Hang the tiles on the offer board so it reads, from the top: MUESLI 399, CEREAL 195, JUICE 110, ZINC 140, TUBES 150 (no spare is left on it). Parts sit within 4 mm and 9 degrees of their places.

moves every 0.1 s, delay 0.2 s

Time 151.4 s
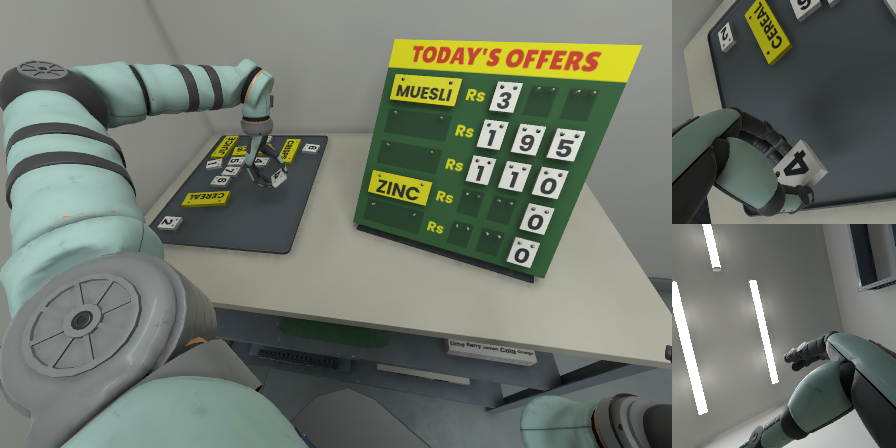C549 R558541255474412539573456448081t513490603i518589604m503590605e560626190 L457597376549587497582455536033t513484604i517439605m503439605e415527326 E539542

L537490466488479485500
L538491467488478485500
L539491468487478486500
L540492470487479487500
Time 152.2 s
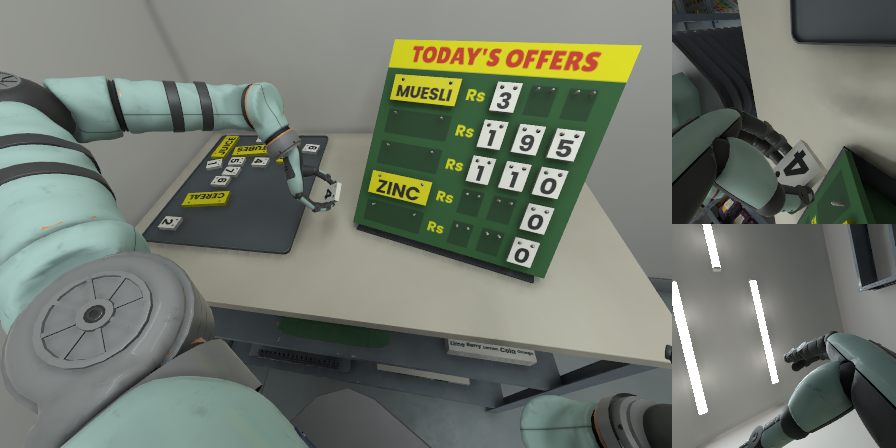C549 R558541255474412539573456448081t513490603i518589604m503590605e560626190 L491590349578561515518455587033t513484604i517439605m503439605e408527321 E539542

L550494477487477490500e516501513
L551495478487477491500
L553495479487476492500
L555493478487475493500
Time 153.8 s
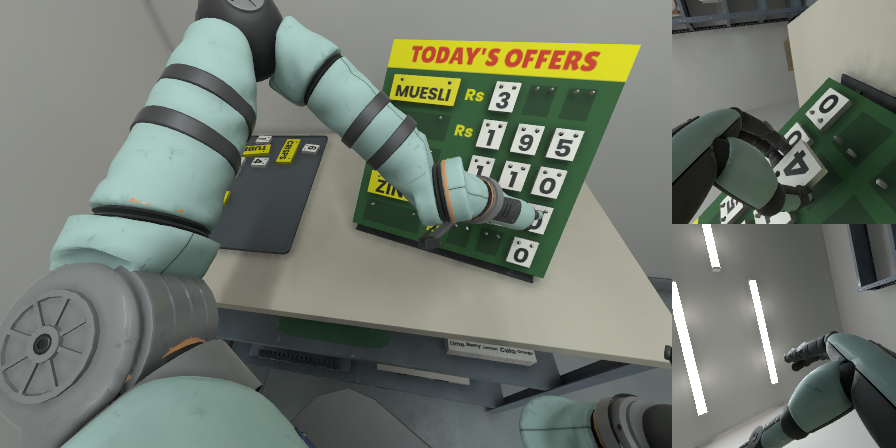C549 R558541255474411539574456448081t513490603i518589604m503590605e559626190 L565588329534565569410500544033t513484604i517439605m503439605e475516335 E539542

hold
Lt500481495i500513497m501508497
hold
L500499500
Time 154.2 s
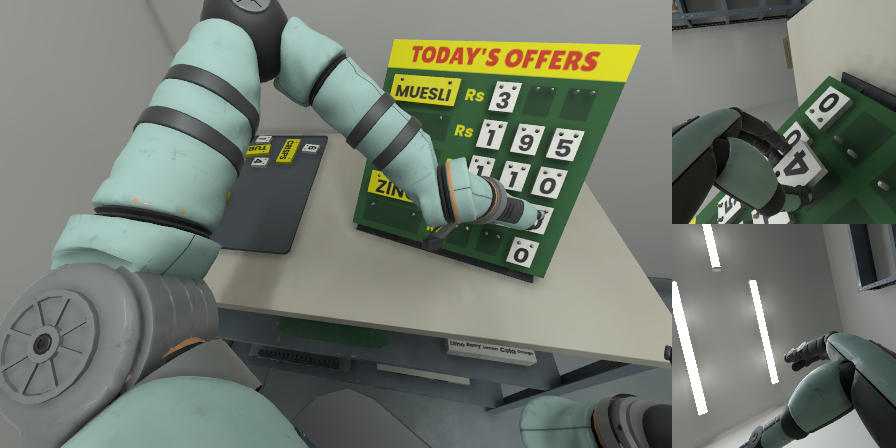C549 R558541255474412539574456448081t513490603i518589604m503590605e560626190 L566589329533565569410500544033t513484604i517439605m503439605e476517335 E539542

hold
L499499500
hold
hold
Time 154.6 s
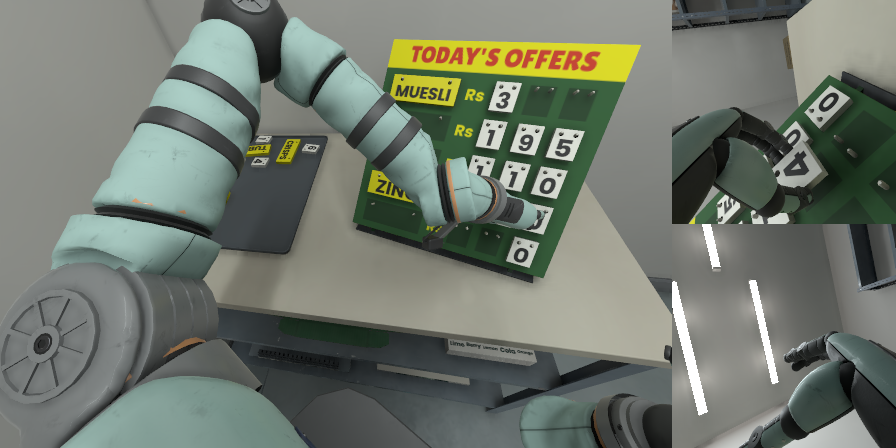C549 R558541255474412539574456448081t513490603i518589604m503590605e560626190 L566589330533565569410500544033t512484604i518439605m504439605e475517335 E539542

hold
L501499500501499499500
L502500501503498498500
L503501501504498498500
L503502502503499498500t502480496
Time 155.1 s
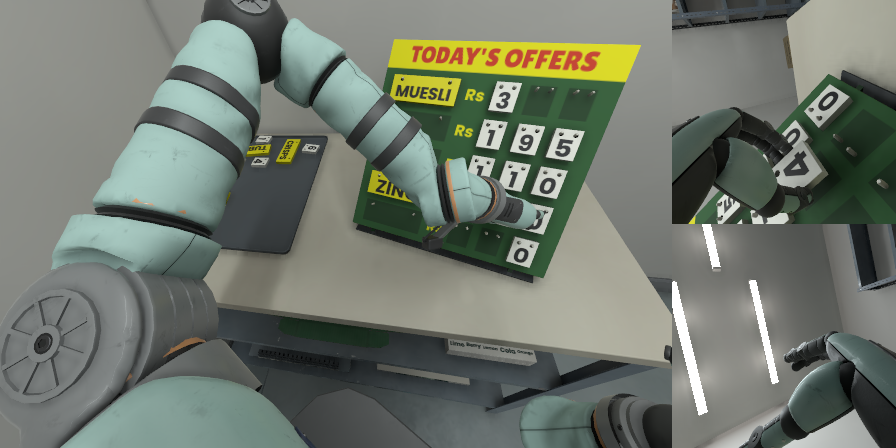C549 R558541255474412539574456448081t513490603i518589604m503590605e560626190 L566589330533564569410500543033t512484604i518439605m504439605e476517335 E539542

L502502503
L501502503
L501502502
L501502503
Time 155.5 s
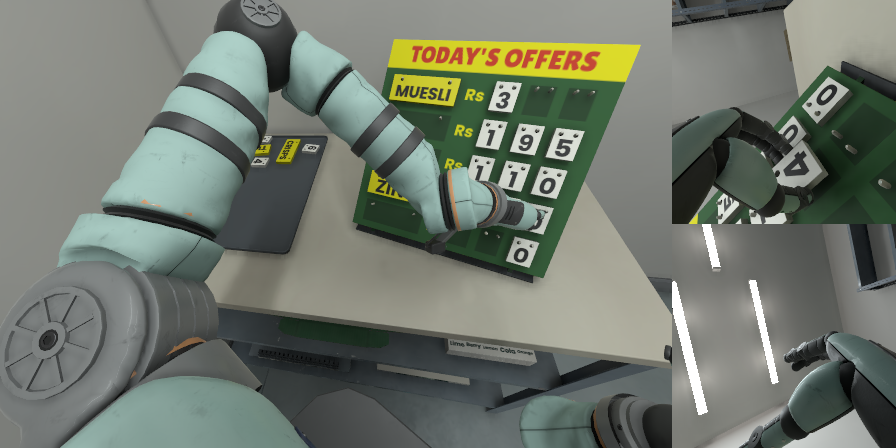C549 R558541255474412539574456448081t513490603i518589604m503590605e559626190 L567590331534560572409501542033t512484604i518439605m504439605e477520336 E539542

L501502504
L500502503
L501502503
L501501503
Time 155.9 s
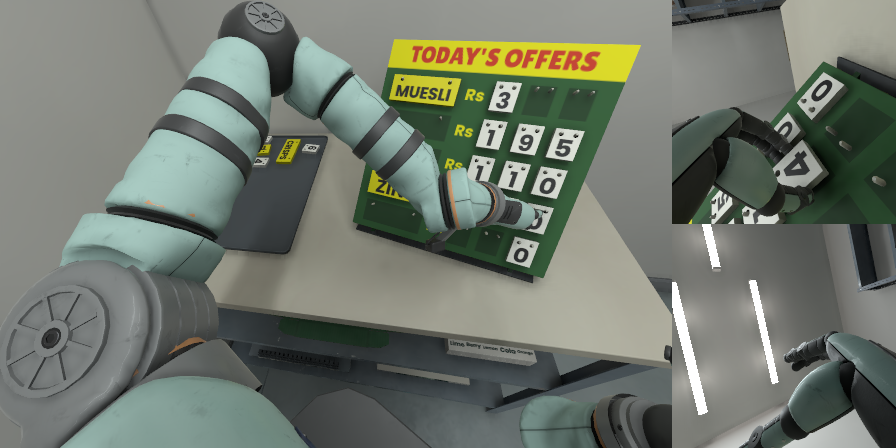C549 R558541255474411539574456448081t513490603i518589604m503590605e560626190 L568592333534560572409501542033t512485605i518439605m504439605e477522336 E539542

hold
hold
Lt503480495m499508498
hold
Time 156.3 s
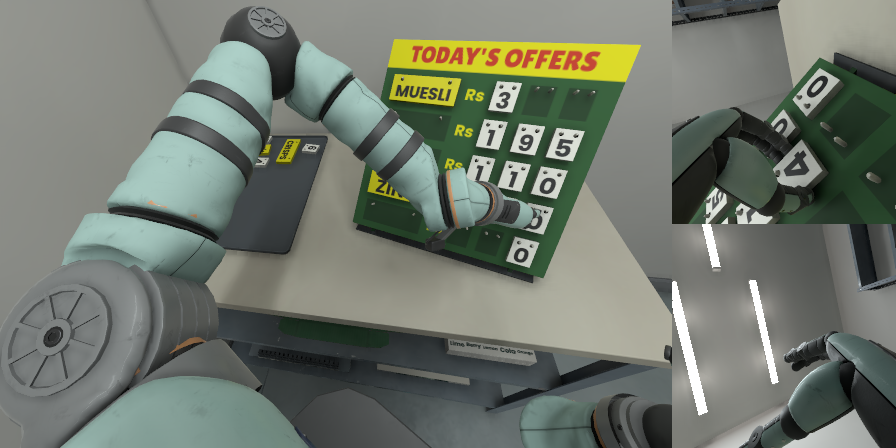C549 R558541255474411539574456448081t513490603i518589604m503590605e560626190 L568593334534560572409501542033t512485605i518439605m504439605e477522337 E539542

Lt502487498i500508499m500505499
Lt499497500i500502500m501501500
L499498499t499501500i500499500m501499500
Lt499501500i500499500m501498500
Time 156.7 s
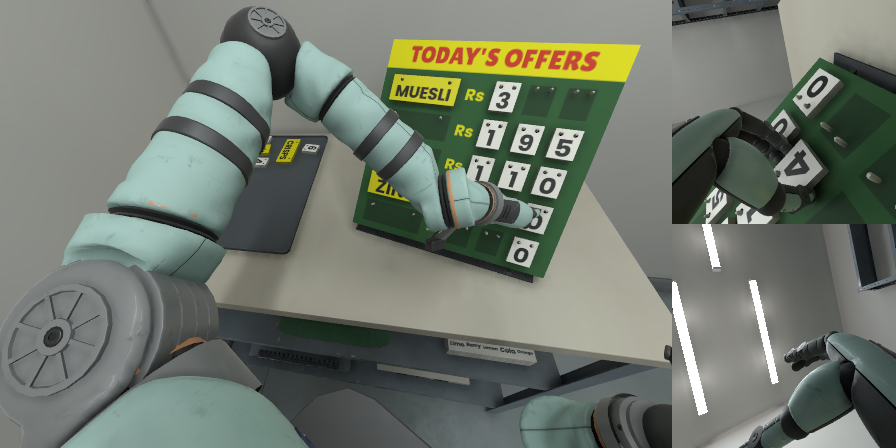C549 R558541255474412539574456448081t513490603i518589604m503590605e560626190 L568593334534560572409501542033t514485605i518439605m503439605e477522337 E539542

Lt499501500i500498500m500498500
Lt499502500i500498500m500497500
L499498498t499503500i500497500m500497500
L498496495
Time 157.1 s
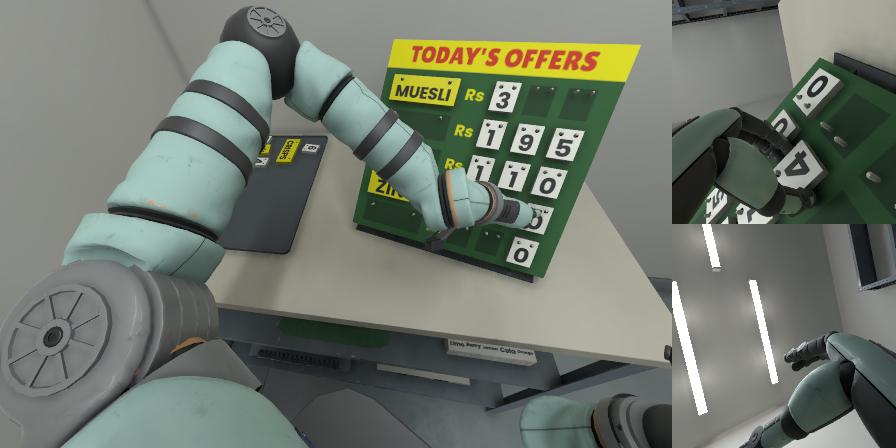C549 R558541255474412539574456448081t513490603i518589604m503590605e560626190 L568593334534560572409501542037t513487605i518437606m504437605e477522337 E539542

L497493492t500501500
L494488487t500499500
L490485486500498500500
L485483495499495497500
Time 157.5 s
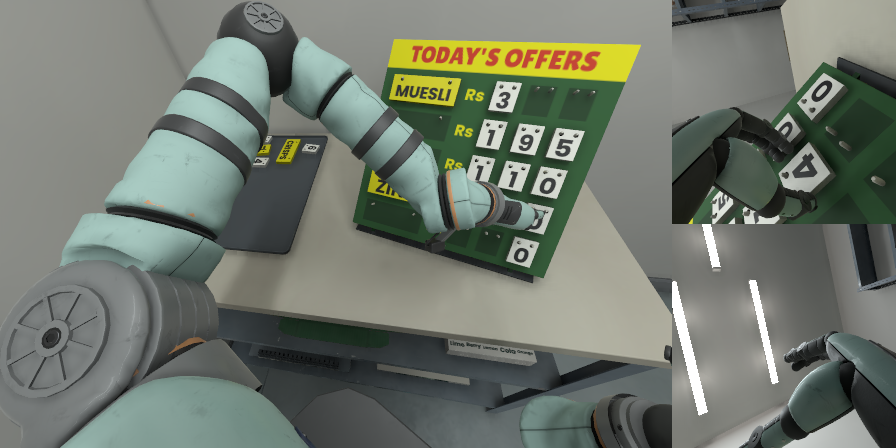C549 R558541255474412539574456448081t513490603i518589604m503590605e559626190 L567590331534560572409501542042t512489605i518435606m504434605e477520336 E539542

L480481505497491494500t501499500m499500500e479494503
L473479513495486492500e473494503
L467476519495483490500e465497504
L460475525495479488500e459498503
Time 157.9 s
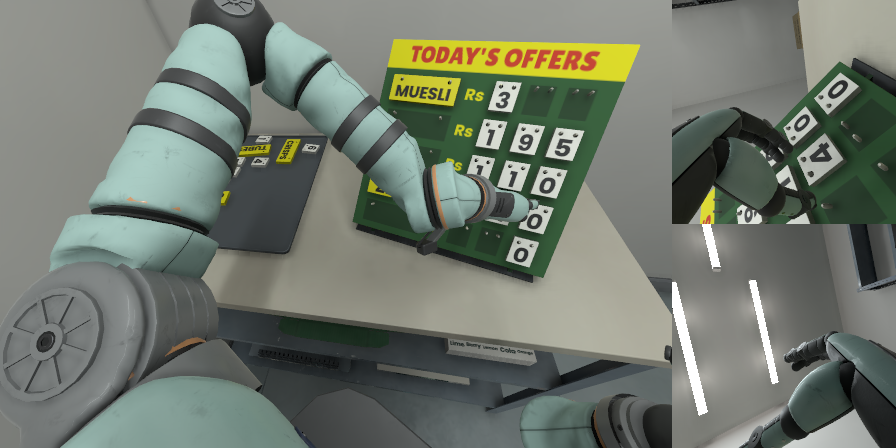C549 R558541255474412539574456448081t513490603i518589604m503590605e559626190 L560583332530561574406508532041t512488605i518435606m504434605e471518336 E539542

L456475529494477488500e456499500
L454477531494476488500e457500497
L453479532495475488500e458501495
L452482532495474489500e461502493
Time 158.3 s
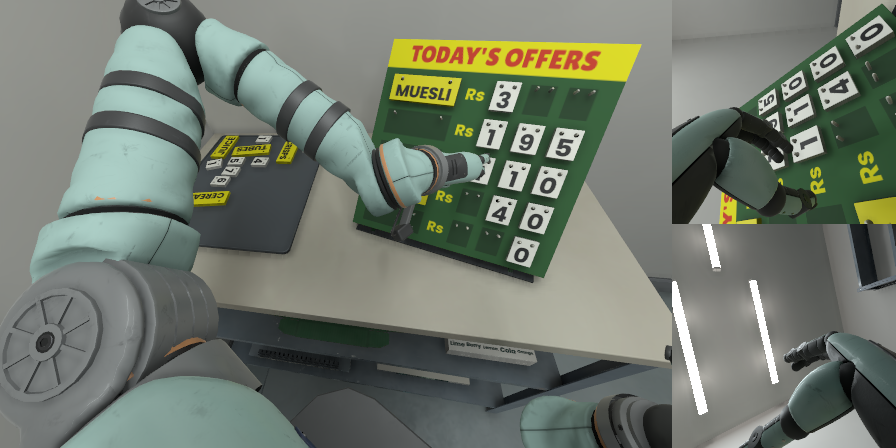C549 R558541255474412539573456448081t513490603i518589604m503590605e560626190 L541573343517564575404527499041t513488605i518435606m503434605e453516337 E539542

L451485532495474490500e463503491
L450488532496474490500e464505490
L449492531496474490500e467506489
L449495531496474490500e470505488
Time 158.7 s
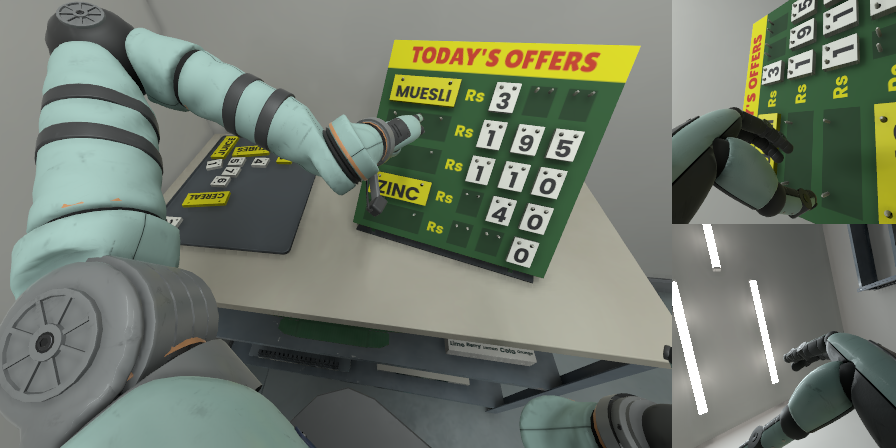C549 R558541255474412539573456448081t513490603i518589604m503590605e560626190 L519566358500568573417541462041t513488605i518435606m503434605e435517334 E539542

L450499530496474490500
L451504530495474491500
L453508529495474491500
L455512527495474491500
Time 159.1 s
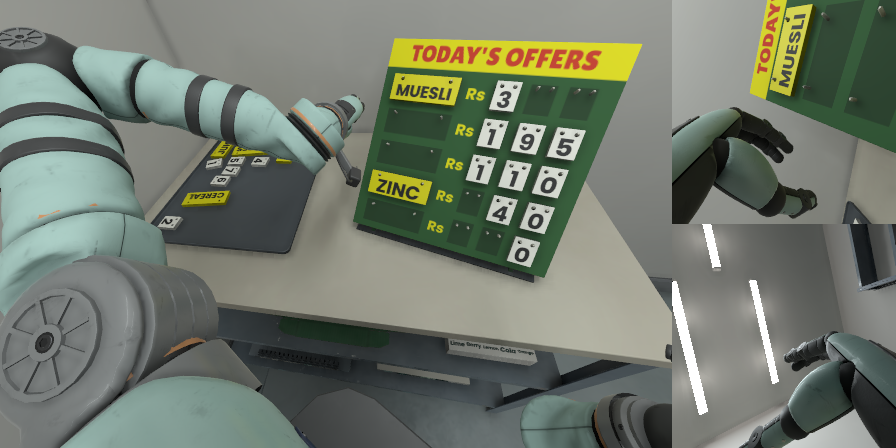C549 R558541255474412539573456448081t513490603i518589604m503590605e560626190 L496566371484575565446548431041t513488605i518435606m503434605e420520328 E539542

L456514526495474491500
L456516525495473491500
L456517523496473491500
L456518521496474491500
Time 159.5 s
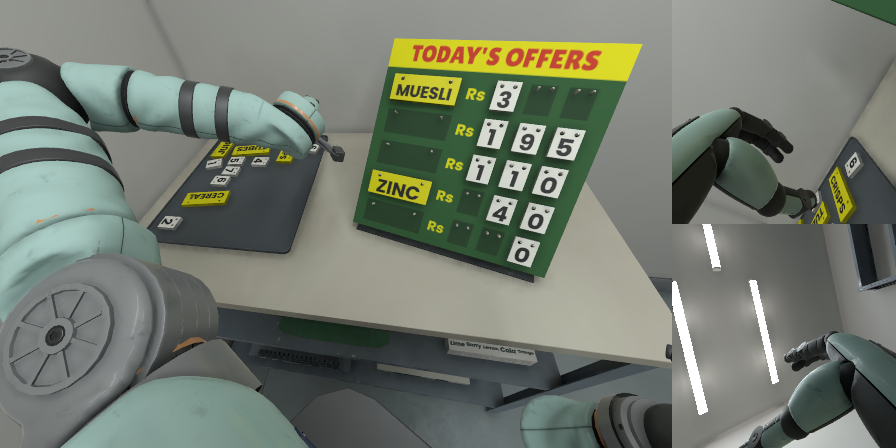C549 R558541255474412539573456448081t513490603i518589604m503590605e560626190 L476572383473583549484547413041t513488605i518435606m503434605e414523325 E539542

L455519520496474490500
L455519519496474490500e501500501
L456519517495474491500
L456519515496474490500
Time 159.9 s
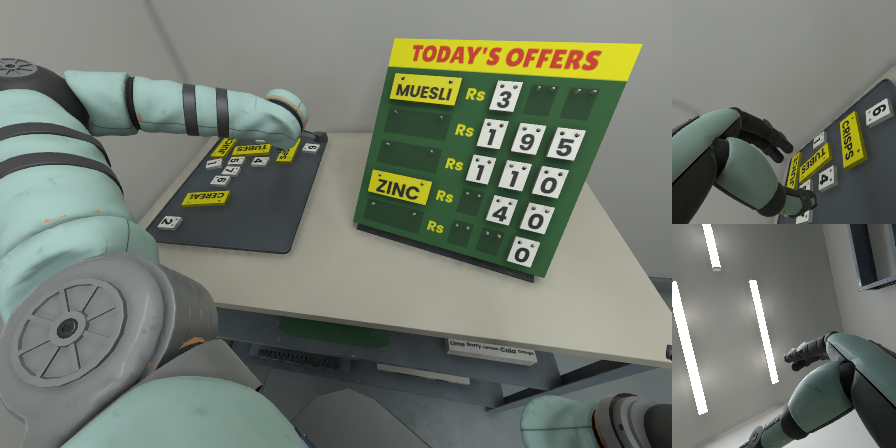C549 R558541255474412539573456448081t513490603i518589604m503590605e560626190 L453583393470591529531538413041t513488605i518435606m503434605e413525324 E539542

L455520514496474490500
L455520513496474490500
L455520511497475490500
L454520509498475490500
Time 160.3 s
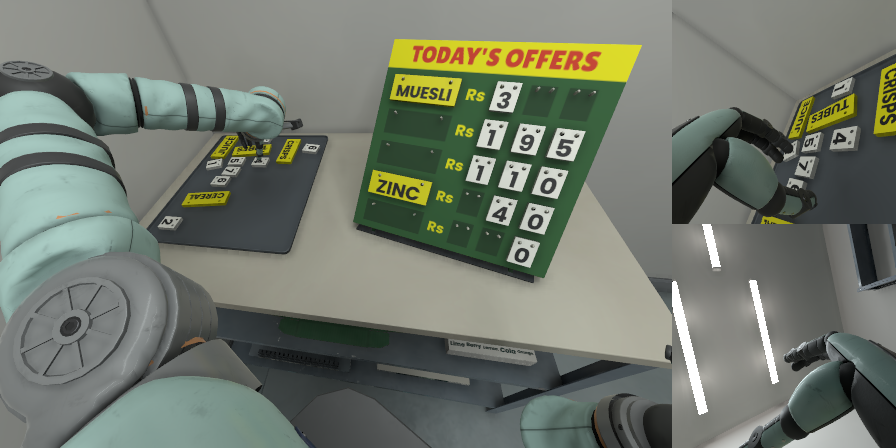C549 R558541255474412539573456448081t513490603i518589604m503590605e560626190 L436591398475596514564527428041t513488605i518435606m503434605e413526325 E539542

L455520507498475490500
L459519505498478490500
L464517502499481491500
L470515500500484493500
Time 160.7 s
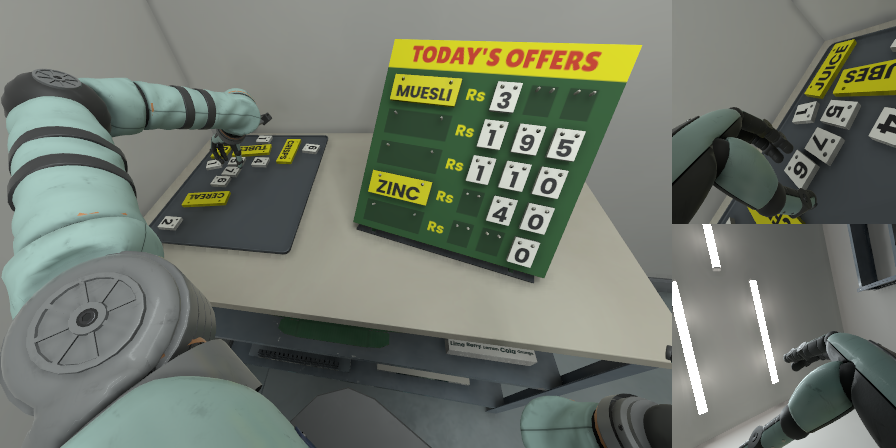C549 R558541255474412539573456448081t513490603i518589604m503590605e560626190 L414603402490600501591510461041t513488605i518435606m503434605e416530328 E539542

L477513499500488495500
L484509499500492496500
L491506498501495498500e505503504
L496502498
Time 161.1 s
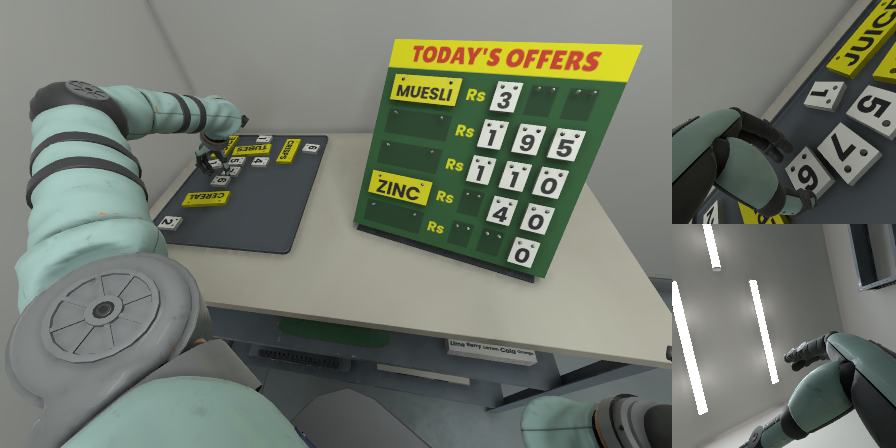C549 R558541255474412539573456448081t513490603i518589604m503590605e560626190 L404609402499600500598501478041t513488605i518435606m503434605e417533329 E539542

L499498498500499500500
hold
hold
hold
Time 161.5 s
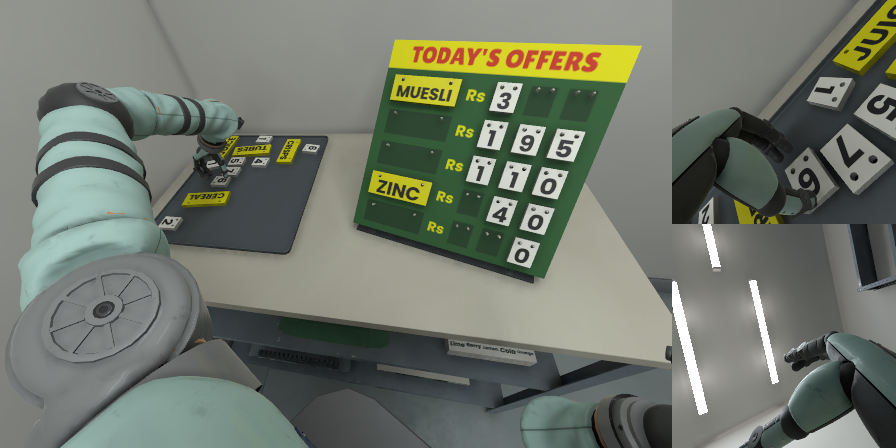C549 R558541255474412539573456448081t513490603i518589604m503590605e560626190 L403611402500600500598500482041t513488605i518435606m503434605e418533330 E539542

hold
L501498498
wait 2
L501499498i500499500m500499500
L502500498t500506500i500493500m500493500
L501501498t500508500i500491500m500492500
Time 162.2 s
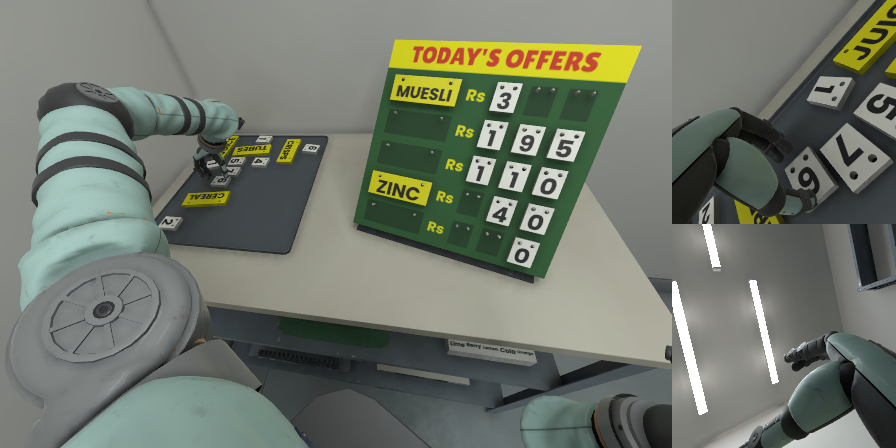C549 R558541255474412539573456448081t513490603i518589604m503590605e560626190 L403611402500600500598500482041t513488605i518434606m503434605e418533330 E539542

L500503498
L500505499
L500506499
L501505498
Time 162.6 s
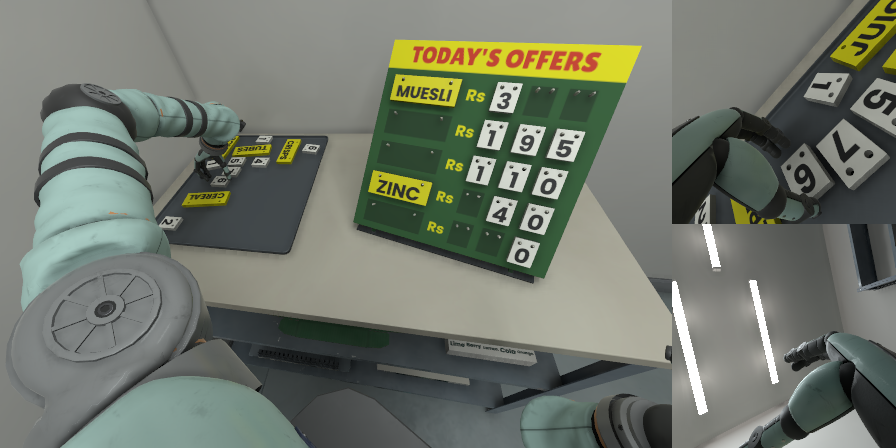C549 R558541255474412539573456448081t513490603i518589604m503590605e560626190 L403613402500600500598500482055t513495605i518426606m503427605e418534331 E539542

L500503498
hold
L500499499
hold
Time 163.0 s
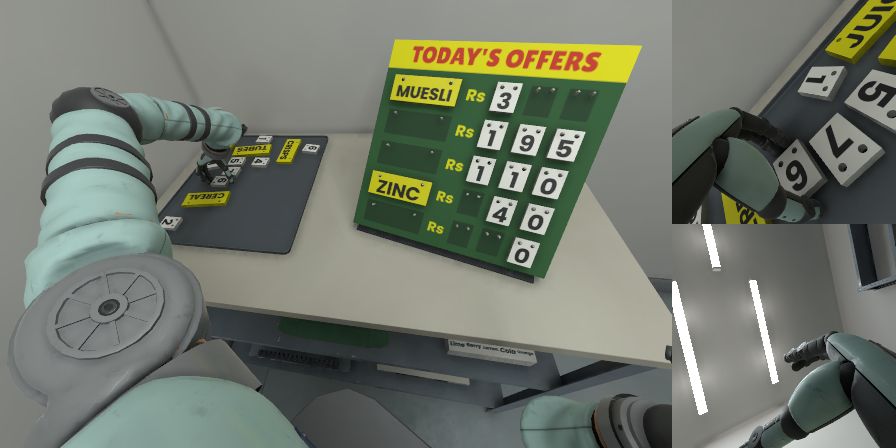C549 R558541255474412539573456448081t513490603i518589604m503590605e560626190 L403615402500600500598500482057t513496605i518426606m503426605e419535331 E539542

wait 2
L501498498t500497500i500504500m500505500
L500499498
Li500504500m500505500
Lt500497500i500504500m500505500
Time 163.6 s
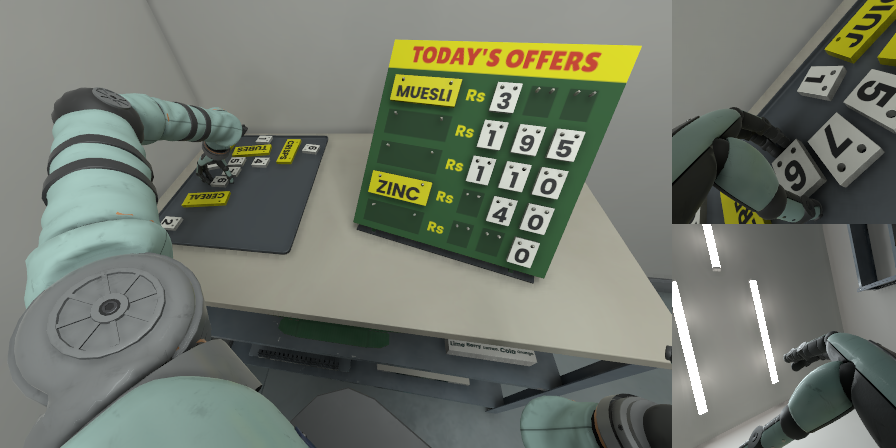C549 R558541255474412539573456448081t513490603i518589604m503590605e560626190 L403616402500600500598500482054t513495605i518427606m503428605e419536332 E539542

Lt500497500i500505500m500505500
L501498499t500497500m500505500
L501496499t500497500i500505500m500505500
L501493498t500501500i500505500m501500500
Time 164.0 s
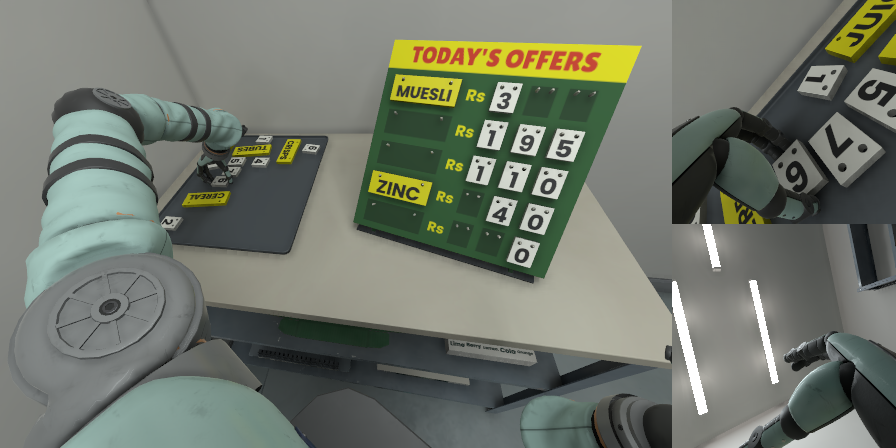C549 R558541255474412539573456448081t513490603i518589604m503590605e560626190 L403616402500600500598500482047t513492605i518431606m503433605e419536332 E539542

L500489498t500500499i500501500m500501500
L501486498500501500500t500492499i500504499m500503499
L509482498500503500500t501483498i499508498m500506498
L519479497501506501500t501479498i499511498m500507498
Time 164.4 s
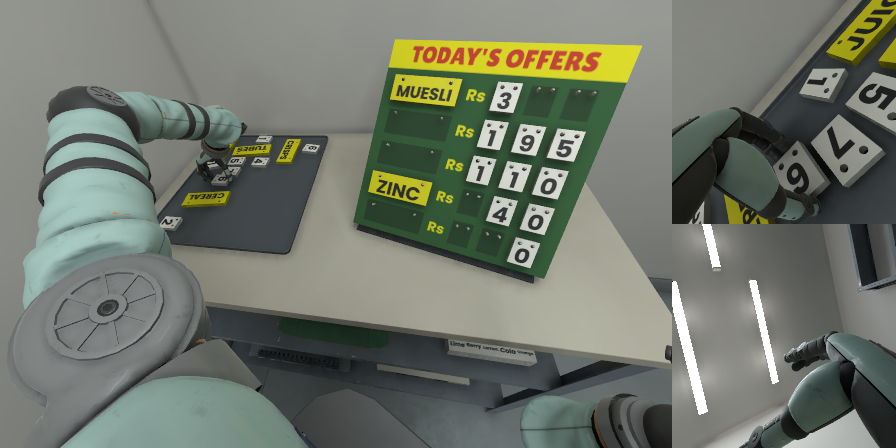C549 R558541255474412539573456448081t513490603i518589604m503590605e560626190 L403613402500600500598500482046t513494604i518435606m503435606e418534330 E539542

L530476494502510501500
L538473492502513501500t501479497i500513498m500508499
L546470490503515502500
L553468488504517502500
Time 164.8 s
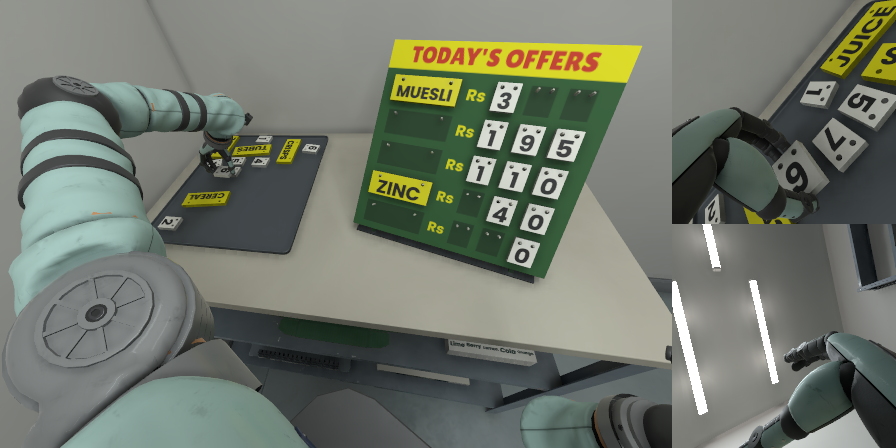C549 R558541255474412539573456448081t513490603i518589604m503590605e560626190 L413604401499600502595502470043t513491605i517435605m503435605e414529326 E539542

L556468486505519502500
L556469484506519502500
L556469483506518502500
L555470482506518502500
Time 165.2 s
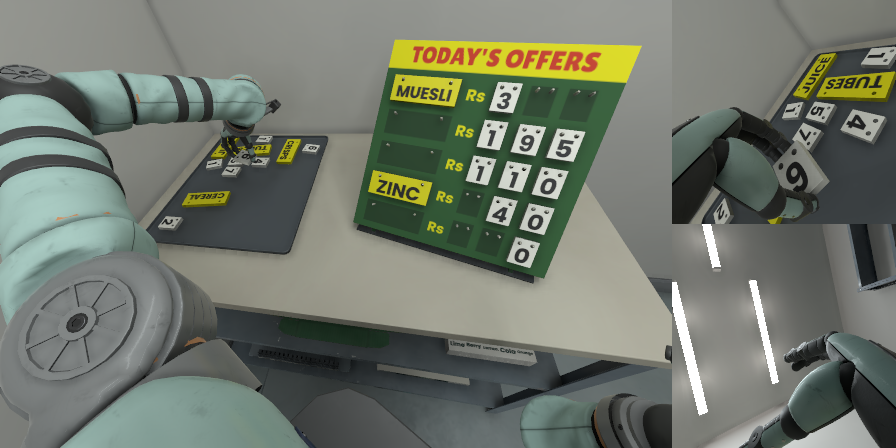C549 R558541255474412539573456448081t513490603i518589604m503590605e560626190 L433592397497600509586507449042t513491605i518436605m503435606e412526324 E539542

L556471481506519502500e510491504
L556471480506519503500e514489506
L555471479507518503500
L555472479507518502500
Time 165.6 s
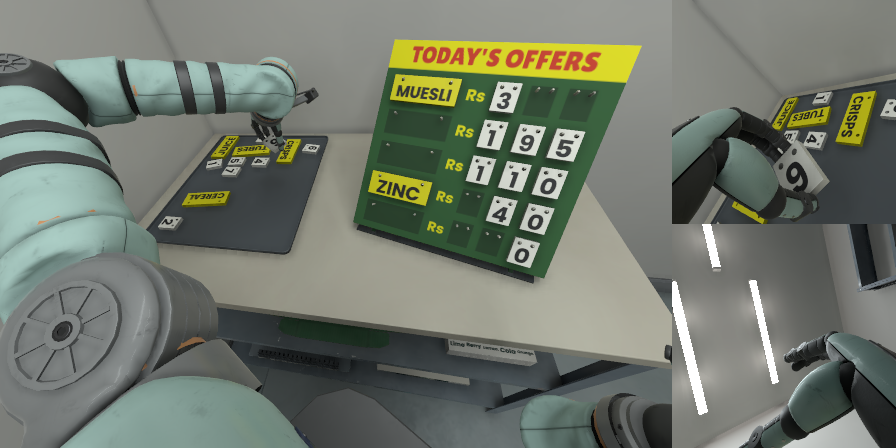C549 R558541255474412539573456448081t513490603i518589604m503590605e560626190 L461578389497598521565518426042t513491605i518436605m503436606e416522325 E539542

L555472479507518502500
L555474478507517502500
L555475477508517502500
L556476477508517502500e534485508
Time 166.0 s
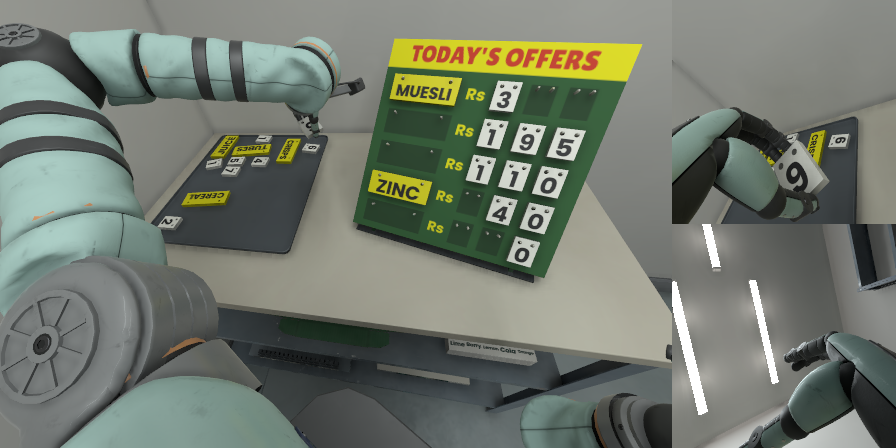C549 R558541255474412539573456448081t513490603i518589604m503590605e560626190 L486565381500595532541529414042t513491605i518436605m503436606e425517329 E539542

L557478478508516502500
L558480478509515502500
L558483478509515501500
L558486478509515501500
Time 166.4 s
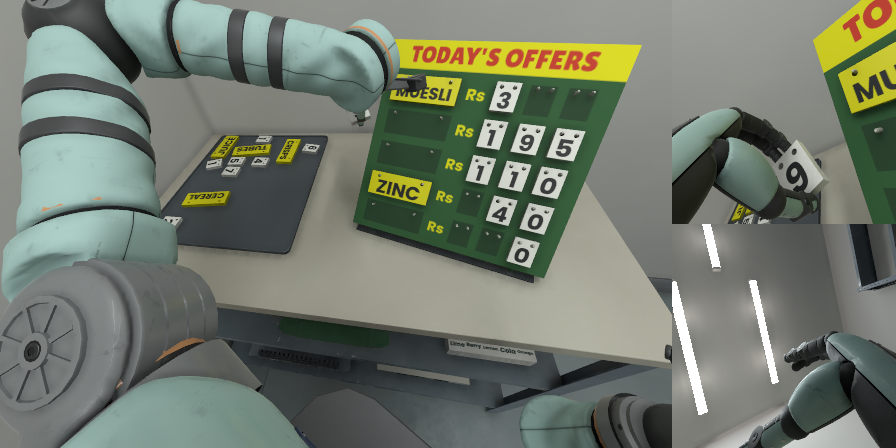C549 R558541255474411539574456448081t513490603i518589604m503590605e560626190 L508557373505591542520540411042t513491605i518436605m503436606e437512332 E539542

L558488478510514501500
L559489479510513501500e548496498
L560491479510513501500e549498495
L560493479511513500500
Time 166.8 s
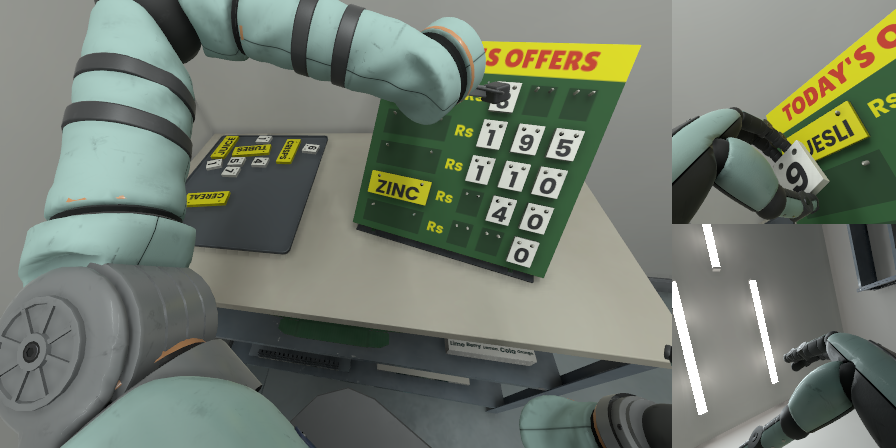C549 R558541255474411539574456448081t513490603i518589604m503590605e560626190 L534551364513584552500553415042t513491605i518436605m503436606e457509334 E539542

L560495480511512500500
L558497482510511500500
L554501485510510500500e542512488
L549504489509509500500t500480497m501509498e537512487
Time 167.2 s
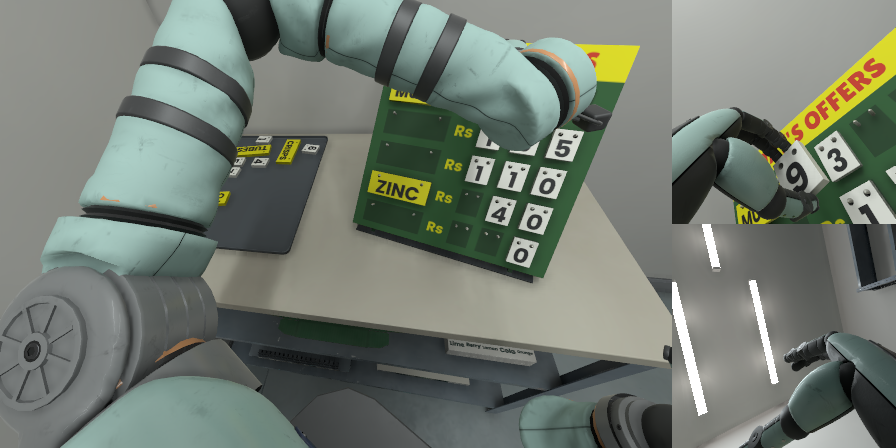C549 R558541255475411539574456448081t513490603i518589604m503590605e559626190 L565548355523574563482567428042t513491605i518436605m503436606e484511330 E539542

L541505494507507499500e531514489
L531506498506505499500
L520506500504504500500
L512505501503503500500
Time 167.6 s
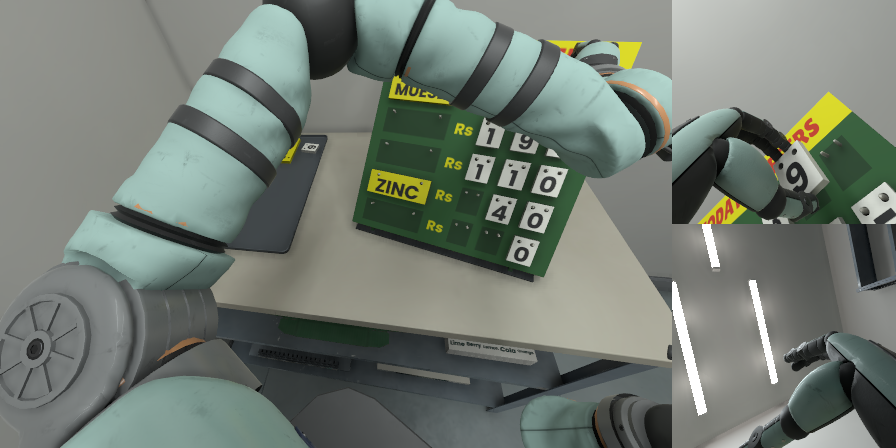C549 R558541255475411539574456448081t513490603i518589604m503590605e559626190 L586550351531567568474575439042t513491605i518436605m504436606e498516324 E539542

L505502502
hold
hold
hold
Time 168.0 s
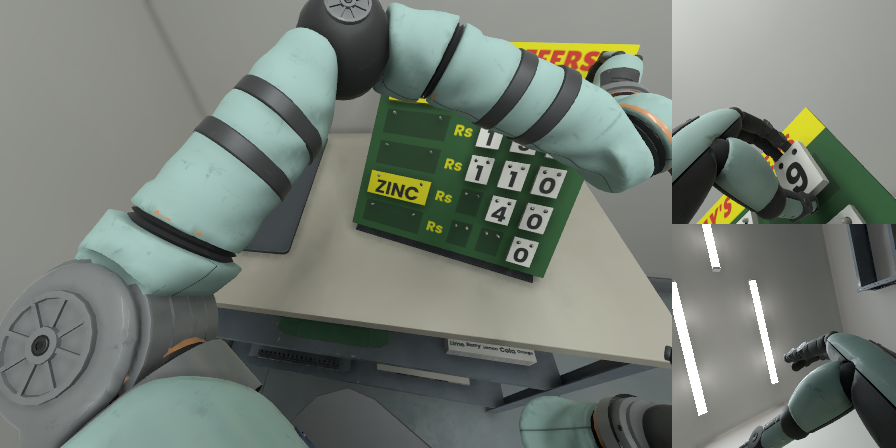C549 R558541255474411539574456448081t513490603i518589604m503590605e559626190 L592552351533564569472577442042t513491605i518436605m504436606e501519323 E539542

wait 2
L498499500
L497499500
hold
L499498500
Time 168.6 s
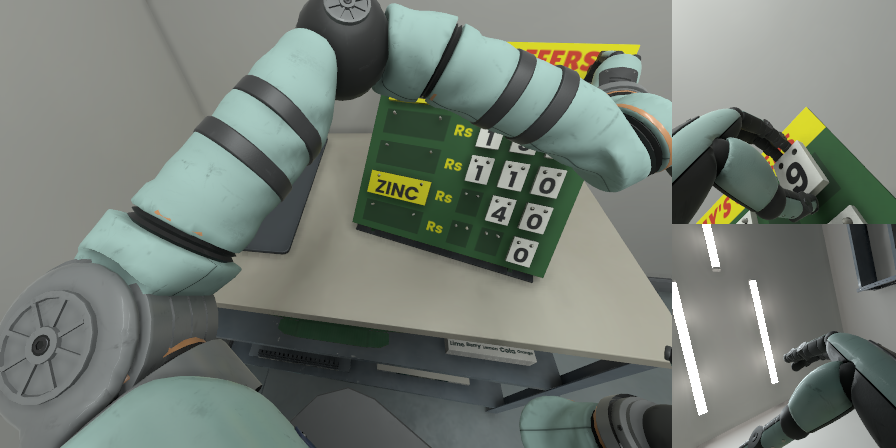C549 R558541255474411539574456448081t513490603i518589604m503590605e559626190 L591552351533564569472577442042t513491605i518436605m504436606e500519324 E539542

hold
hold
L499499500
L500499502501499500500
L501499504502498501500
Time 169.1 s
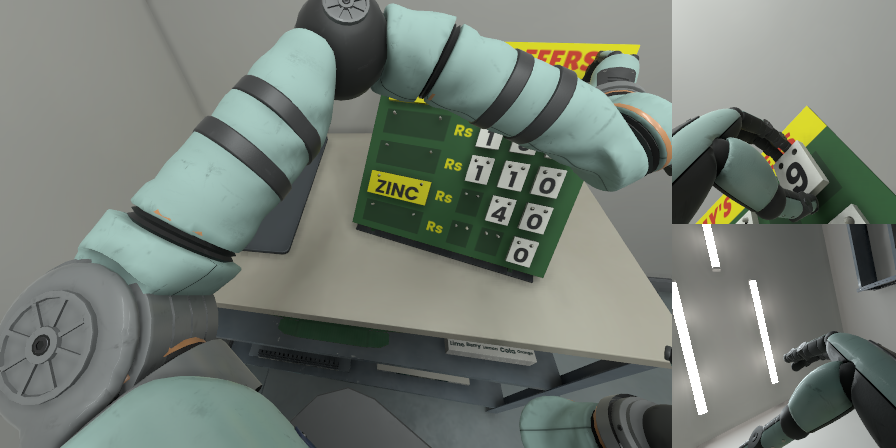C549 R558541255474411539574456448081t513490603i518589604m503590605e559626190 L591552352533564569472577442042t513491605i518436605m504436606e500519324 E539542

L501500504501499501500
L501501503t502480497m500509497
L501501503
L500501503
